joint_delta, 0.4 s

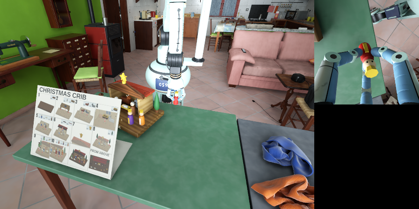R joints -11 30 140 16 16 -131, 248 74 78, -20 6 -98, -56 81 16, 22, tips 0 -18 146, 16 9 146, -18 10 146. Torso joints 311. Base. Camera 1088 76 559, -84 -11 -54, -14 99 0

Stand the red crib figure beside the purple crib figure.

R561379459375656987485t500509496i487494493m514493493 B500500500
